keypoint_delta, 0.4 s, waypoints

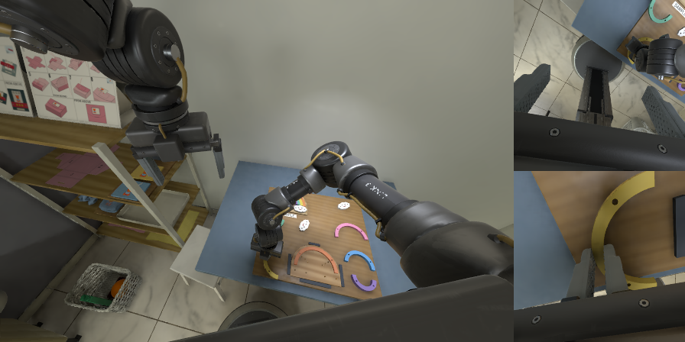R 36 729 229, 0 100 0, 96 0 -28, 13. L -133 255 231, 0 100 0, 99 0 16, 110. Base. Camera 1604, 0 73 69, 100 0 0

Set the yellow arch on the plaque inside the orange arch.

R570470504514501512489501492 L500500500 B500500500
